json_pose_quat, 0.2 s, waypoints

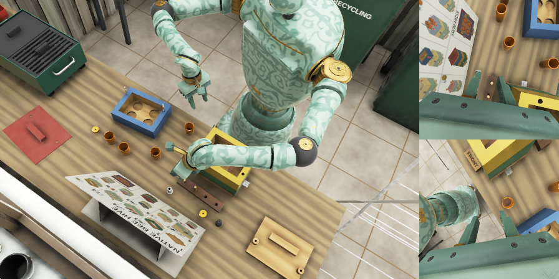R 446 -39 163, -8 24 -97, 100 0 -9, 46. L 668 138 153, 23 -35 -91, -93 -34 -10, 36. Base. Camera 886 500 1175, -33 -34 -88, -80 60 7
{"right": {"position": [0.446, -0.039, 0.163], "rotation": [0.117, -0.705, -0.697, -0.057], "gripper": 0.046}, "left": {"position": [0.668, 0.138, 0.153], "rotation": [0.080, 0.795, -0.567, 0.199], "gripper": 0.036}, "base": [0.000, 0.000, 0.000]}

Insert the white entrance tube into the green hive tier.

{"right": {"position": [0.446, -0.039, 0.164], "rotation": [0.120, -0.702, -0.700, -0.059], "gripper": 0.045}, "left": {"position": [0.701, 0.144, 0.111], "rotation": [0.106, 0.839, -0.485, 0.222]}}
